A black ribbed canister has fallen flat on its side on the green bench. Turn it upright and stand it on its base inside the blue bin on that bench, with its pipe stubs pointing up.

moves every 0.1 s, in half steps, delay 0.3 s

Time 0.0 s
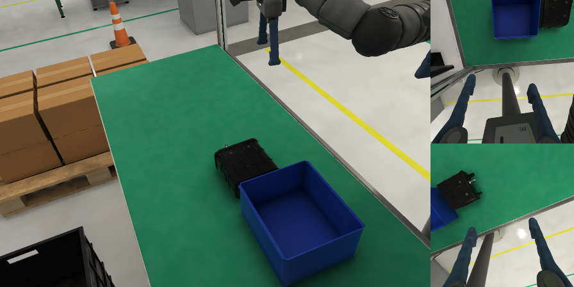C541 R532624492500600500485500599124e580584429 L600597386500600500486500599124e680512375

hold
R496508498496506500500
R491522496490512502500
R483540490483524503500
R476556484474534503460
R469572481466544502460
R464584478461550499460e473530538
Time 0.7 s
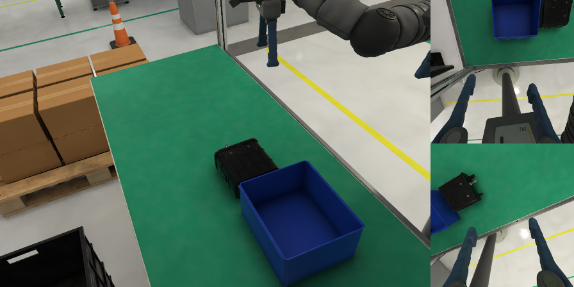C541 R531626492499600497490503599124e580584430 L600597386500600500486500599124e680512375

R461592475455554496460e474522541
R460594472454556494463e476518542
R461594470454556489500e474528545
R465594468453556487500e476532546
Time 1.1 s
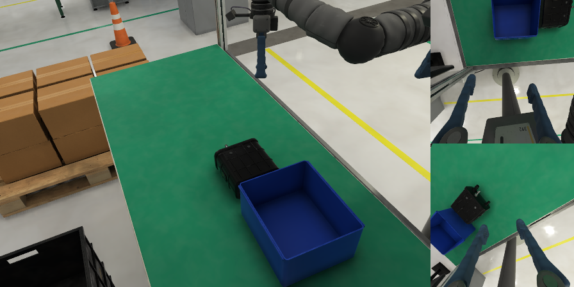C541 R525639488496597477517523596062e576591435 L600597386500600500486500599124e680512375

R466594464450554483500e477534549
R469594463450550479500e479538550
R473588463453546478500e481536549
R479576466459538478500e486540540
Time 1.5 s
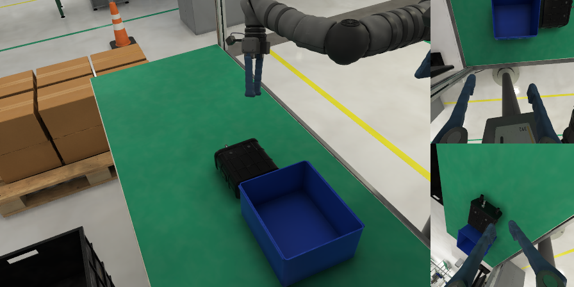C541 R519654483492589455545543578032e571595443 L600597386500600500486500599124e680512375

R487560472467530482500
R492546476474522485500e494534522
R494530484482516491500e498518514
R498514490
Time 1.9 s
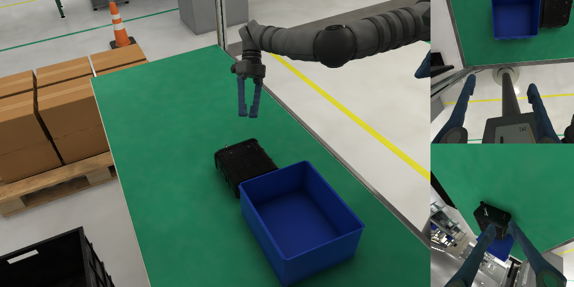C541 R514671476487573433572553544032e567601452 L600597386500600500486500599124e680512375

hold
hold
R500500500
hold
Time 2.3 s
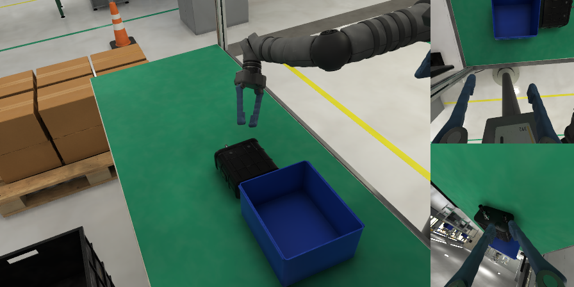C541 R513676473484566427579553532032e566606455 L600597386500600500486500599124e680512375

R499508493505500498500
R497520479511504496500
R494536466517506493500
R493546459520508492500
R493552463520508492500
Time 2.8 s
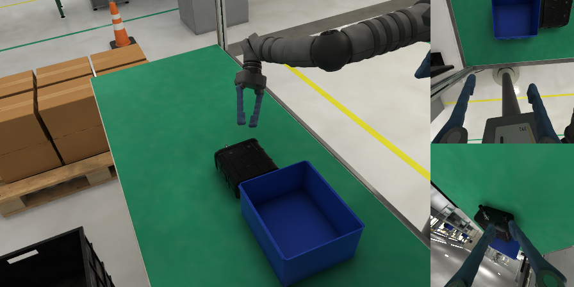C541 R513676473484567427579553532032e567606454 L600597386500600500486500599124e680512375

R494548466
R493540472
R494530480502502501469
R495520487
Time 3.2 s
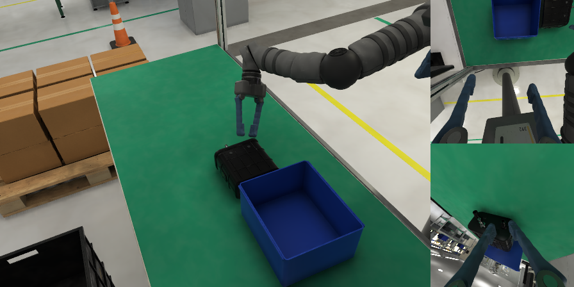C541 R512684467485575436582545534032e572615445 L600597386500600500486500599124e680512375

R498510490500500500500
hold
hold
hold
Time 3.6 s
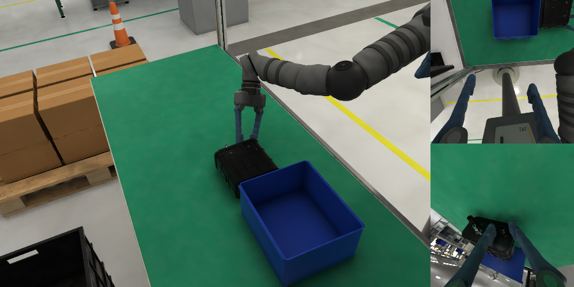C541 R511690463485577438583544534032e575621442 L600597386500600500486500599124e680512375

hold
hold
hold
R500500500e507524499
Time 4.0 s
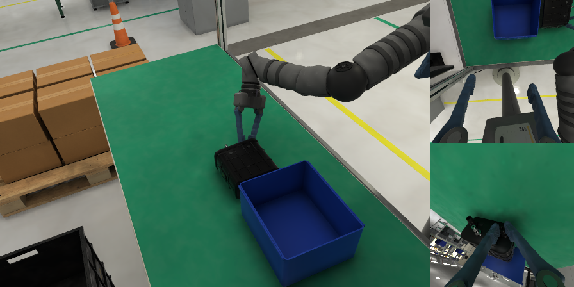C541 R511690462485577438583543534012e575621442 L600597386500600500486500599124e680512375

Re515546501
Re520562505
Re523566509
R498490504505500503500
R496478509514500507500e518520486
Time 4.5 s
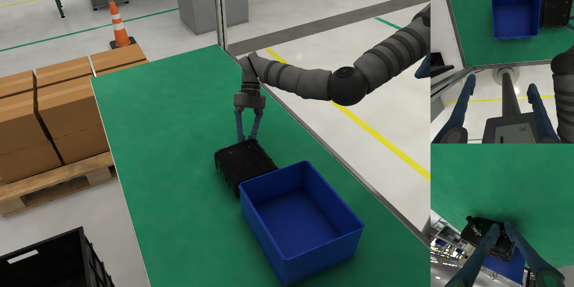C541 R511690462485577438583543534012e576625442 L600597386500600500486500599124e680512375

R492458516528500511500
R491442523535502515500
R492434521541502517500
R493430519541502517500
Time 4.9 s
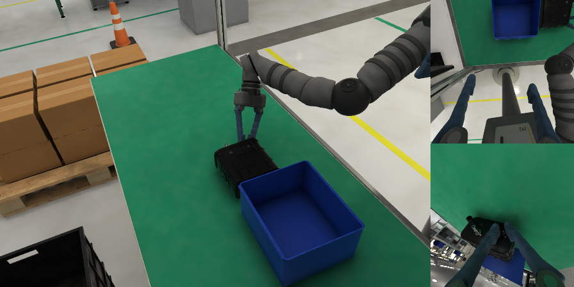C541 R511689462484579440582544536012e579633442 L600597386500600500486500599124e680512375

R494432513541500517500e535508455
R496434509541500517500
R498440504541500517500
R500442500541502517500e546526464
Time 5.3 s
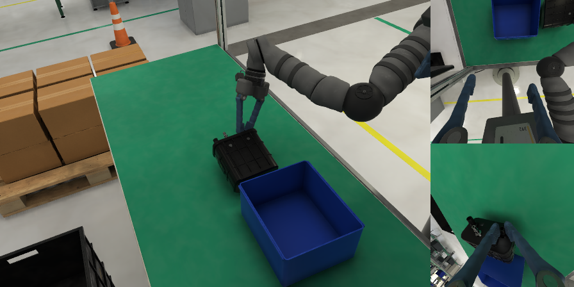C541 R509677466474589463578542548012e584632433 L600597386500600500486500599124e680512375

R503446499541502517500e547548480
R503448495542502518500e548568496
R504452491541500517500e547580513
R504458487541500517500e545582526
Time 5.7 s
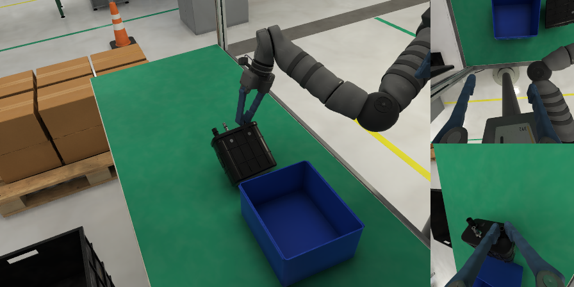C541 R509668467466593484574536557012e591635426 L600597386500600500486500599124e680512375

R510462478540502519500e545584535
R515466463540502519500e546582538
R521470450540500519500e546578544
R524476441541500517500e539570548
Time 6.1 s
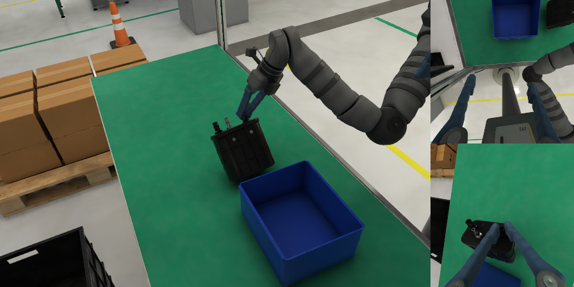C541 R510659465455589512570526566012e600648427 L600597386500600500486500599124e680512375

R526482437541500517500e528562558
R525488434541500517500e502556583
R523494438537498515500e475544608
R521502441535498515500e464528603
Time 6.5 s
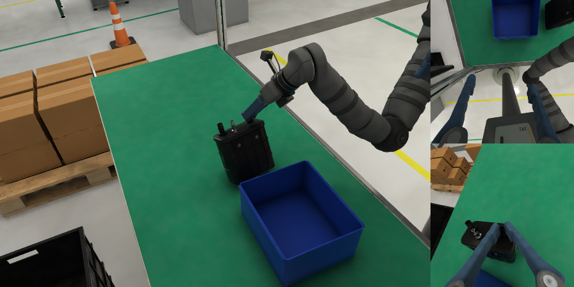C541 R514654457446577534568516572012e608662435 L600597386500600500486500599124e680512375

R516508452530498512500e468512576
R512510461524500509500e478504547
R506510474515500505500e484500528
R500512487508500502540e490500515
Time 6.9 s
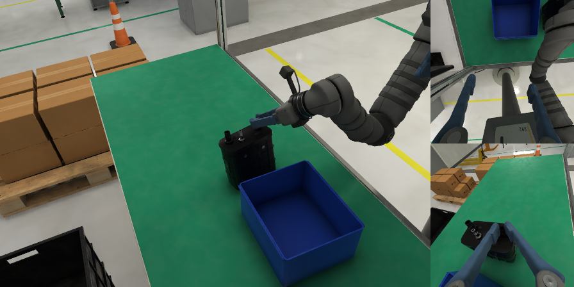C541 R518652447439562550567506574012e606670450 L600597386500600500486500599124e680512375

R495512496502500501540
R496512500498500499540
R495510502498500499540
hold
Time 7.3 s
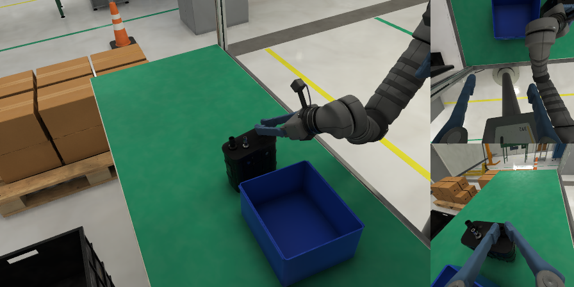C541 R520653441436551557566500575012e604670455 L600597386500600500486500599124e680512375

hold
hold
hold
hold
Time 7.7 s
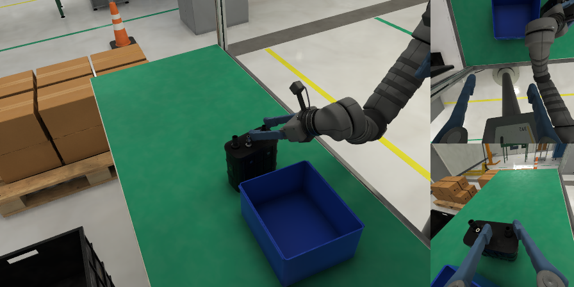C541 R520654441436551557566500575052e603670456 L600597386500600500486500599124e680512375

R500500500
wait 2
R498468499
R496442498499496497500
R495440496498486490500
R495462496497472483500
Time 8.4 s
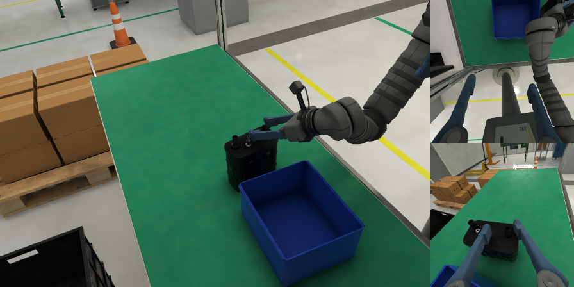C541 R520654441436552557566500575055e603670456 L600597386500600500486500599124e680512375

R495480496497464479500
R497490496497458479500e508500488
R496496494497458479500e516502481
R496500494496456480540e516502481
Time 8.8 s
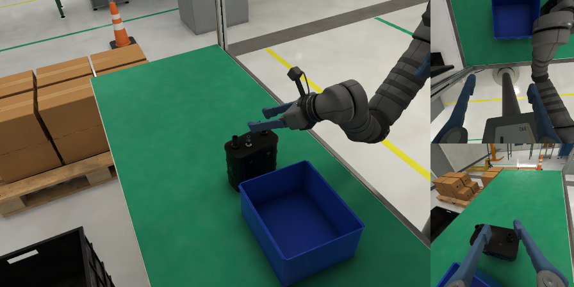C541 R519646441435554553562498578055e603668451 L600597386500600500486500599124e680512375

R496502494497456483540e519500474
R496506494496456485540e517500477
R496510494498456486540
R495512496497456488540
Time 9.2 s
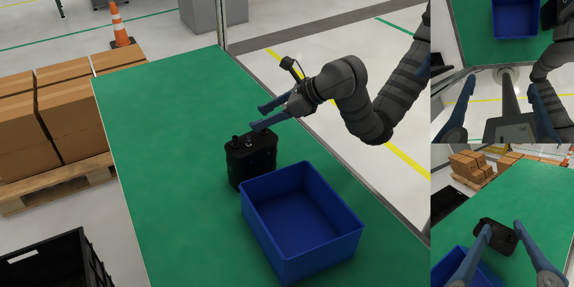C541 R519644440432564535540493591055e604668448 L600597386500600500486500599124e680512375

R495514496496454489540
R496516494495454491535
R496518494497452492500
R496522494496452494500e489510537
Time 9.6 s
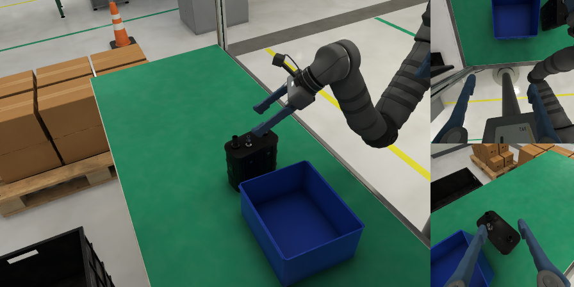C541 R518646439432572512510493599089e606668446 L600597386500600500486500599124e680512375

R496524494495454496500e493512539
R496526494495454497500e496512536
R496526494494454499500e500510529
R496528494493454501500e502510523
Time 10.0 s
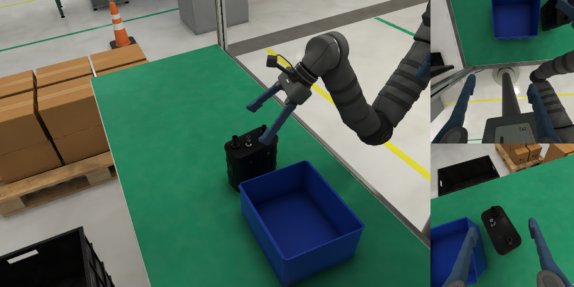C541 R517648438435575494484494599123e605669451 L600597386500600500486500599124e680512375

R495540493493458501500
R492552494495466502500
R492564494497478501500
R492566494497490501460
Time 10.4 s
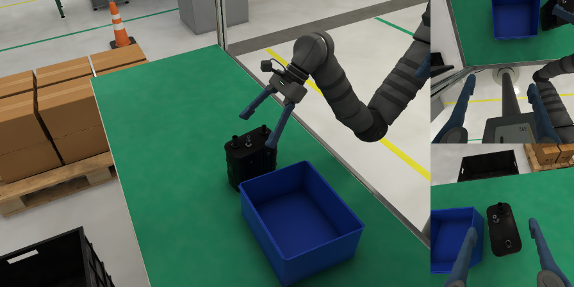C541 R516654436442576471454498589124e604671456 L600597386500600500486500599124e680512375

R494554495500498500460
R495538497500500500460e523508484
Re511504496
hold
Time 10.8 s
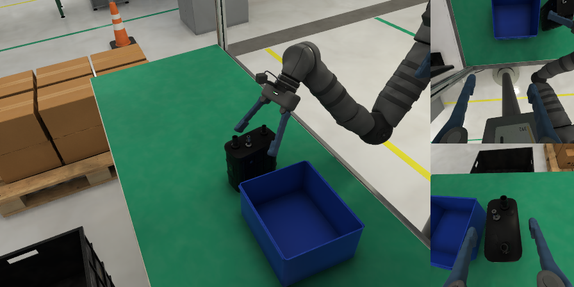C541 R515662435447575460440500580124e609673454 L600597386500600500486500599124e680512375

R500502500500500500460
R499500502500502500460
R499502502500502500490
R499500502500500500490
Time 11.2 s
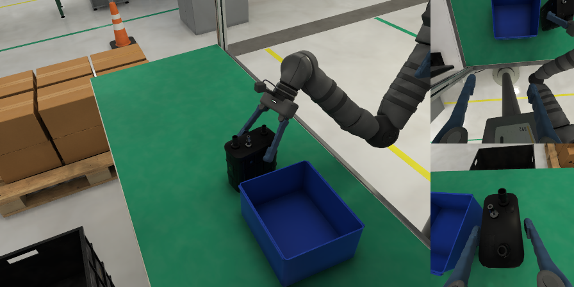C541 R514668435447574459440501580090e612674452 L600597386500600500486500599124e680512375

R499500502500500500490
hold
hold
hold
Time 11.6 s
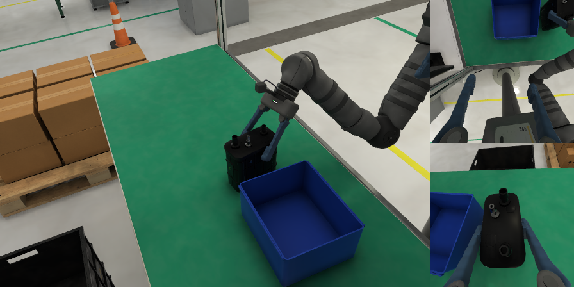C541 R514669435447574460440500580085e612674452 L600597386500600500486500599124e680512375

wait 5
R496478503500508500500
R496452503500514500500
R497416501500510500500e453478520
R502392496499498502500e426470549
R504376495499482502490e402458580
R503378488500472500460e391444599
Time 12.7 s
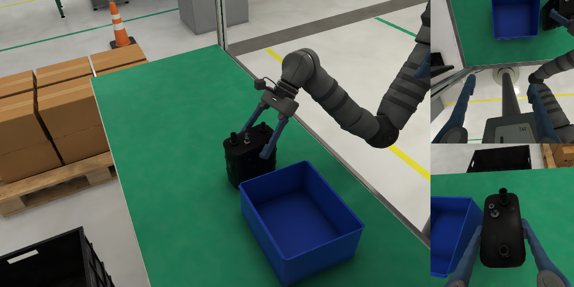C541 R514665435445575462444501583085e611673451 L600597386500600500486500599124e680512375

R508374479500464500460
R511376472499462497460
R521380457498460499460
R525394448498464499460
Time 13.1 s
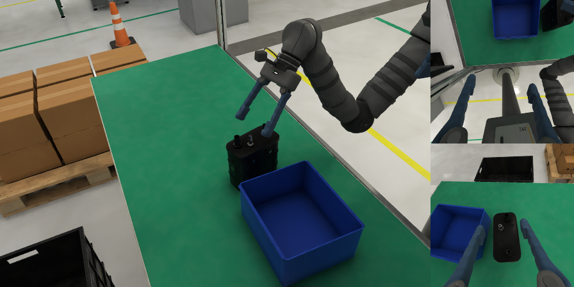C541 R514646434447574459438500579086e596666462 L600597386500600500486500599124e680512375

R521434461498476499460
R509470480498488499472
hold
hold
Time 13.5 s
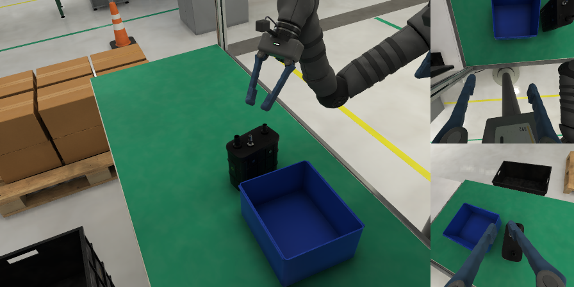C541 R518623426459574448421499561015e579651475 L600597386500600500486500599124e680512375

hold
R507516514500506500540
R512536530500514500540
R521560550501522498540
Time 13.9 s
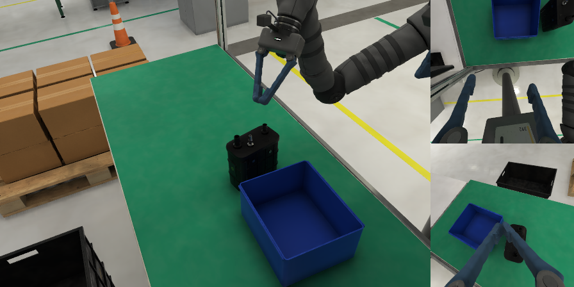C541 R518621425461574446419500559000e576647476 L600597386500600500486500599124e680512375

R525578559501528498540
R524592562503530499540e572582521
R519598558502532501540e583586502
R510592545500528500540
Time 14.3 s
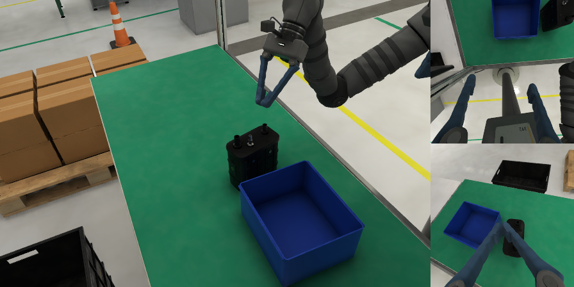C541 R521628431456574450425500566002e580653479 L600597386500600500486500599124e680512375

R502582528500524500540
R494564513501518498540
R491546505503514499534
R494526499
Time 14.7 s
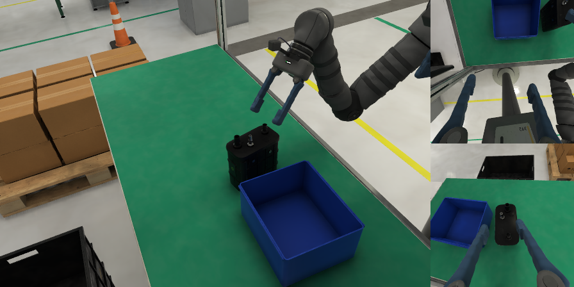C541 R523644440447574458438500578079e594668479 L600597386500600500486500599124e680512375

hold
R498504499500502500500
hold
R500500500
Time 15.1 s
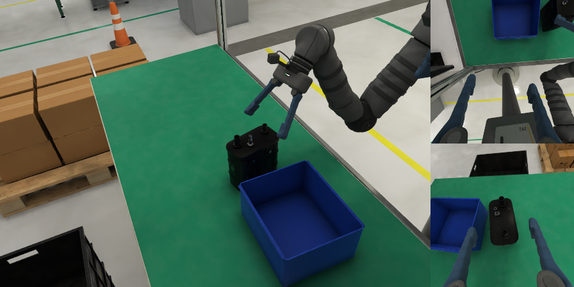C541 R522652441445574462444500583124e603674471 L600597386500600500486500599124e680512375

R498502499
R492514494
R484530488
R476546484e530508450
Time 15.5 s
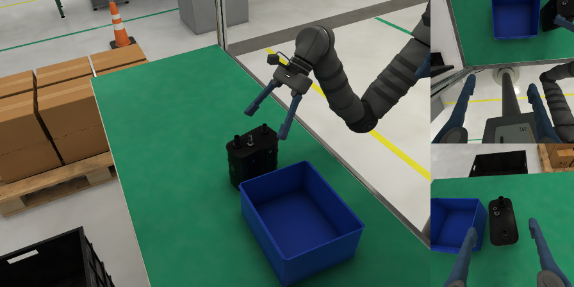C541 R522652441445574463444500583124e603674470 L600597386500600500486500599124e680512375

R473554483e534508447
R471552482
R475546483501500503500
R480534486
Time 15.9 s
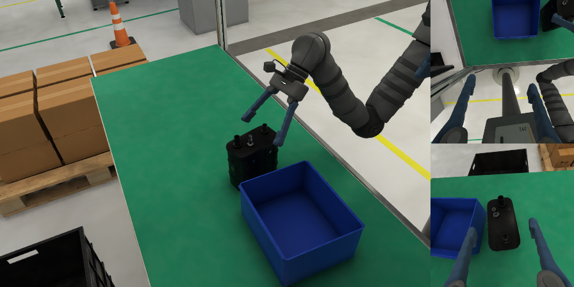C541 R519658439445574462444501583124e606675465 L600597386500600500486500599124e680512375

R485524490502500501460
R490514493500500500460
R494508495500500500460
hold
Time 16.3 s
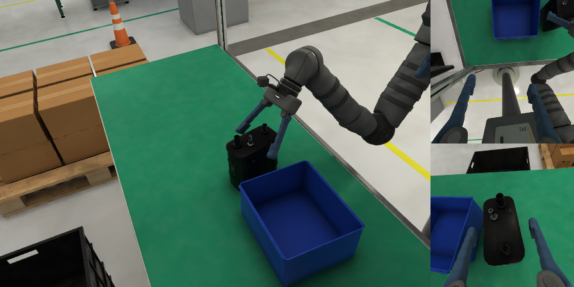C541 R515665436444574463444500583124e611675457 L600597386500600500486500599124e680512375

hold
R500500500500500500460
R499500502500500500460
R499500502500500500460
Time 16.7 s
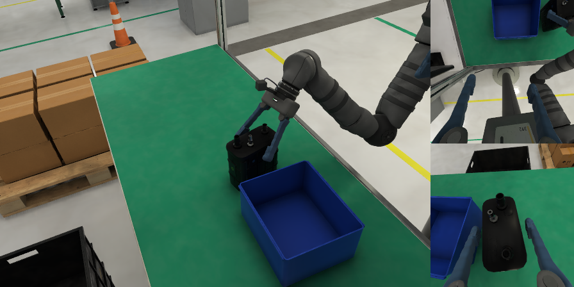C541 R514667435444574463444500583109e612675455 L600597386500600500486500599124e680512375

R499500502500500500460
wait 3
R499500502500500500490
R499500502500500500490
R499500502500500500490
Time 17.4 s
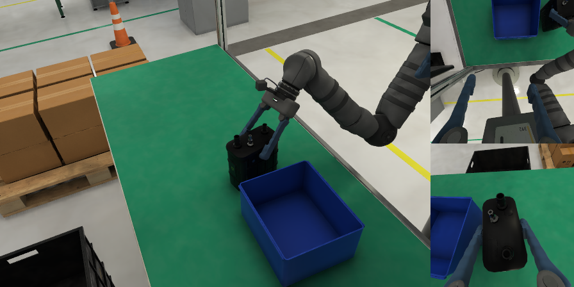C541 R514667435444574463444500583083e612675455 L600597386500600500486500599124e680512375

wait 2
R499478502
R500452500e465488523
R501416498500496500500e437476543
R503392495499490502500e419462559
R505370494499480502500e402446575
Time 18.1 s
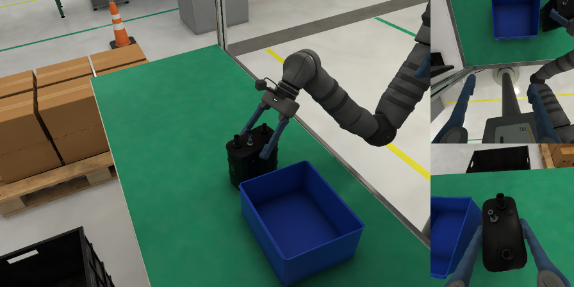C541 R514666435445575463444500583081e611675455 L600597386500600500486500599124e680512375

R508360488499470502500e393430584
R511358481499466502500e392414582
R515362469499462502500e404406567
R522370455498462504500e418404543
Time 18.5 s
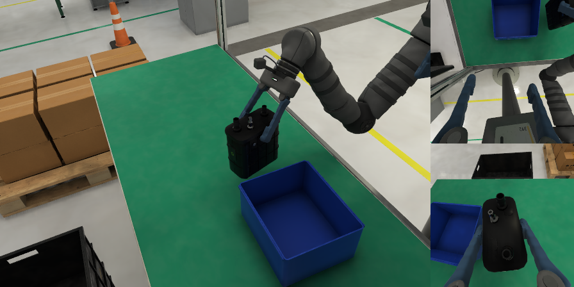C541 R514648434448575459438500579081e598669464 L600597386500600500486500599124e680512375

R527382438498462504500e432408521
R539412414499464502500e454430489
R545444395499464502500e475454459
R551484385499462502500e500486436
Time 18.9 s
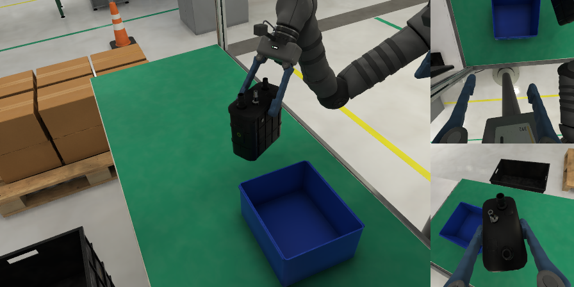C541 R517625428458575448422500563081e580653477 L600597386500600500486500599124e680512375

R552514383497462501500e519510423
R551538385498462499500e532526420
R548550390500464500500e540530421
R542550403500468500500e537526431
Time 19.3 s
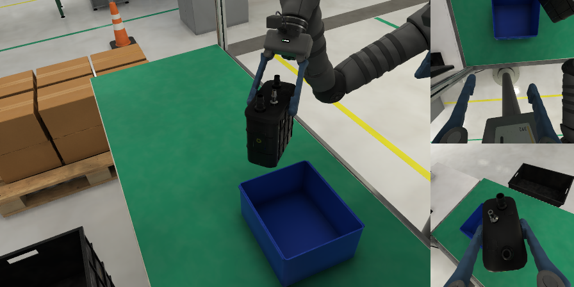C541 R525618410471574440410499543081e575643472 L600597386500600500486500599124e680512375

R537546418500472500500e534522443
R528534436500478500500e527514457
R522524453500484500500e519508469
R513512473500490500500
